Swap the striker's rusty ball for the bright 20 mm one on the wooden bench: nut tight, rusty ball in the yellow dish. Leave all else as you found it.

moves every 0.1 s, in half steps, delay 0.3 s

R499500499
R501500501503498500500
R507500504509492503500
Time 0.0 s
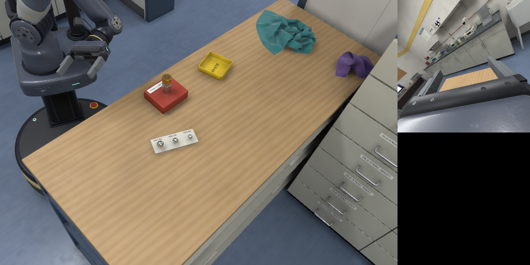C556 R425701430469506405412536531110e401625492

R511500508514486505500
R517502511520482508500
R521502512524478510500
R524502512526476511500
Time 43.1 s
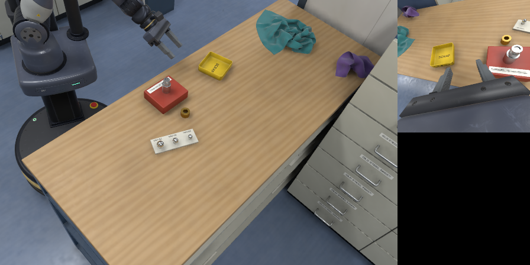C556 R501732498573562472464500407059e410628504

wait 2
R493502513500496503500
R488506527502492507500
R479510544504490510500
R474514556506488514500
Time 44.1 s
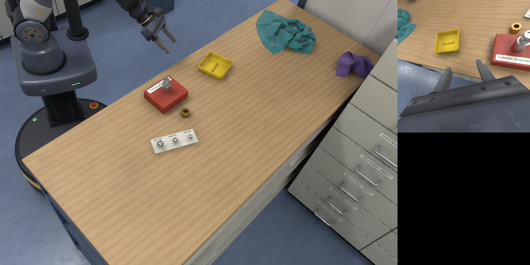C556 R496735508568570480472500404059e407627505

hold
R499500499
R499500501500500500478
R495500520
R489500543
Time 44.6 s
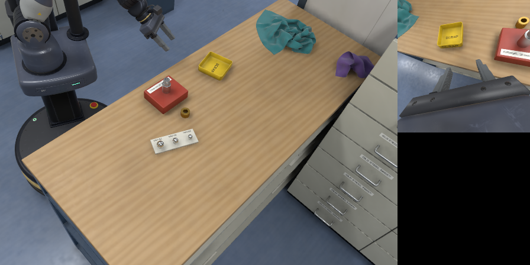C556 R495736512567572482475500403059e406627506

R483512570
R479528588
R480550589
R483568578501500501500
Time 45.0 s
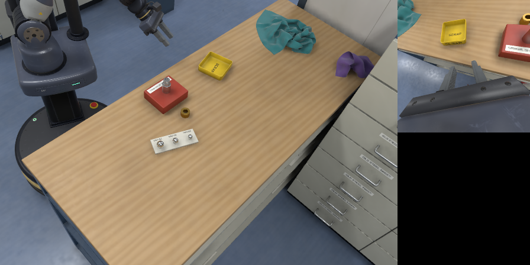C556 R493736518567572482475500403037e406627508

R487586565
R491592552501498504500
R492600543502498507500
R493604535503500506500
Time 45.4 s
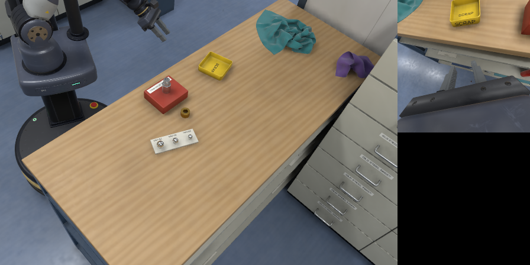C556 R490747535567572482474500403037e413633521

R496604527501500504500
R497608523501498504500
R500606517503498506500
R499606513503500506500
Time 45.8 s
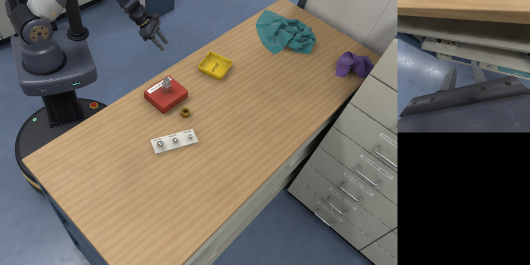C556 R489771546564575483475500403037e425647536

R499610510503500506500
R500608508501498504500
R501608504501498504500
R503608503503498506500
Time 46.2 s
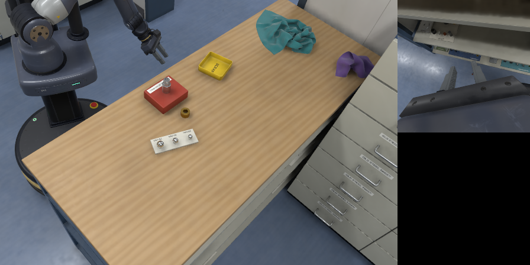C556 R489796550561577484475500403037e436666546

R501608501503500506500
R503610500501500504500
R504608499501498504500
R503608497503498506500
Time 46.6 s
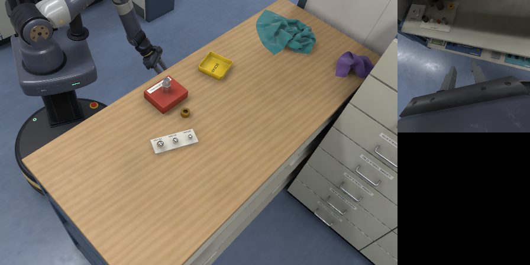C556 R490820552558580486476500403037e443687551

R504604496503500506500
R504600496501500504500
R501580496501498504500
R501556496
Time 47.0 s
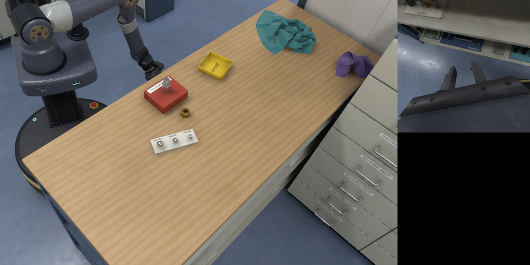C556 R491845551555582486476500403037e447710552

R501526499
hold
hold
hold
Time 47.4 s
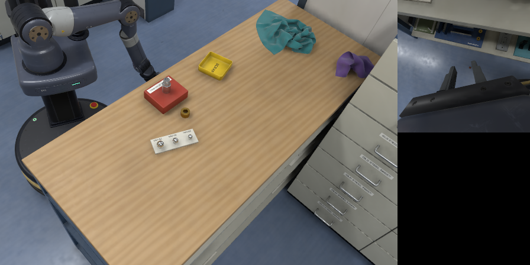C556 R491861551553584487477500403037e447728549

hold
hold
R501498499
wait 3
R499500499
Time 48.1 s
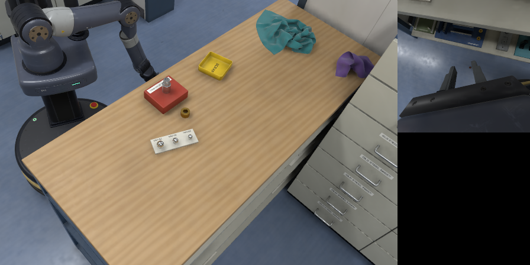C556 R492861551553584487477500403037e447729549

R499504499
R499512499e500514500
R499518499e500520500
R500524500e500526500
R500528500e500530500
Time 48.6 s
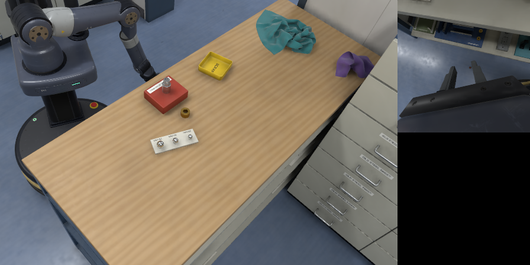C556 R492862551553584487477500403037e447730549

R499536499e500538500
R500540500e500544500
R500546500e499548499
R499546499e499548499
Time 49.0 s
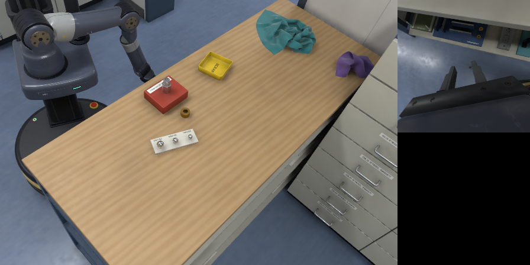C556 R492868551553584487477500403037e447735549

R499540499e500542500
R500540497e500542500
R500540500e500544500
R500540500e500542500
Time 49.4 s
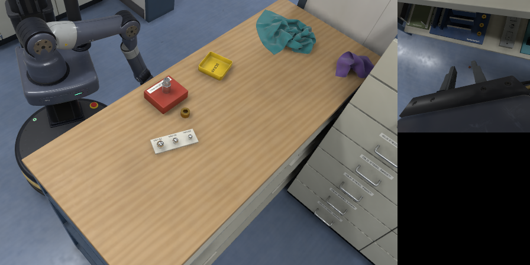C556 R492878551553584487477500403037e447746549

R500538500e500540500
R499540499e500542500
R499542499e500544500
R499544499e500546500
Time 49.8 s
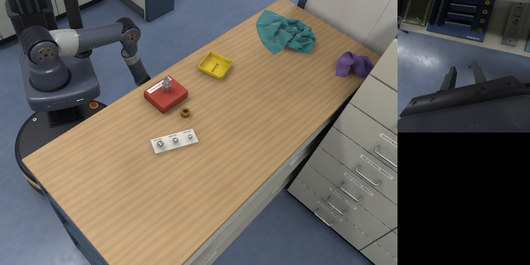C556 R492888551553584487477500403037e447755549

R500542500e500544500
R500542500e500544500
R500544500e500546500
R499540499e500542500
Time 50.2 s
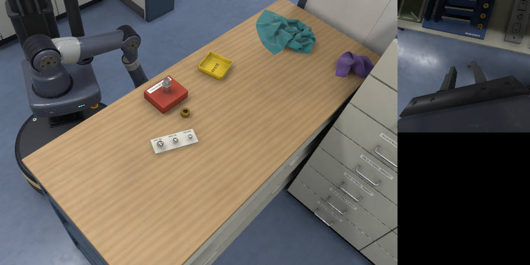C556 R492897551553584487477500403037e447764549

R499538499e500540500
R500536500e500540500
R500538500e500540500
R500540500e500542500
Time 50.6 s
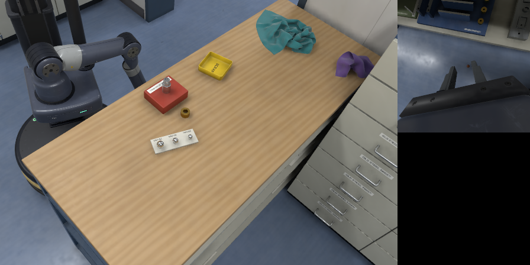C556 R492907551553584487477500403037e447774549

R499540499e500542500
R499538499e500540500
R500540500e500542500
R500542500e500546500
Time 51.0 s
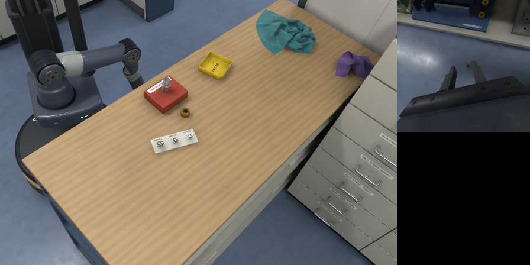C556 R492916551553584487477500403037e447783549

R500540500e500542500
R500540500e500542500
R499542499e500544500
R499542499e500544500
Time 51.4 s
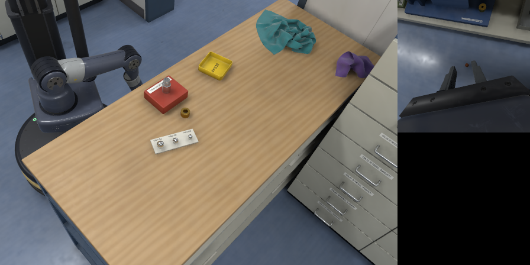C556 R492925551553584487477500403037e447792549

R500540500e500542500
R500542500e500544500
R500542500e500544500
R500542500e500544500
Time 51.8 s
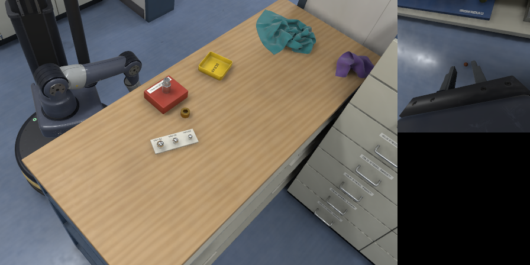C556 R491935551553584487477500403037e447802549

R500542500e500544500
R500542500e500544500
R500542500e500544500
R500542500e500544500
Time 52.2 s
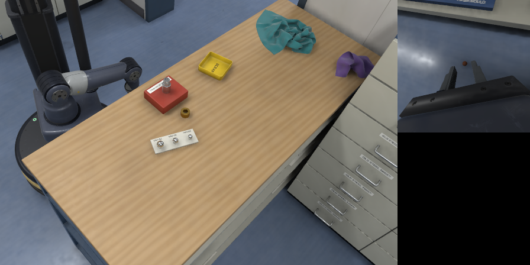C556 R492943551553584487477500403037e447811549

R499540499e500542500
R499534499e500536500
R501528499e500530500
R500524500e503526500
